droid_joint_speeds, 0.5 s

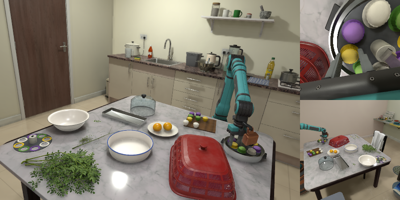R joints -39 8 105 0 66 -23, 567 413 59, 0 0 -100, -89 47 0, 39. Base. Camera 1602 875 654, -59 -73 -34, -79 60 9

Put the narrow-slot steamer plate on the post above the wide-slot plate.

[0.00, -0.01, -0.04, 0.00, 0.06, 0.00, 0.51, 0.000, 0.000, 0.000]
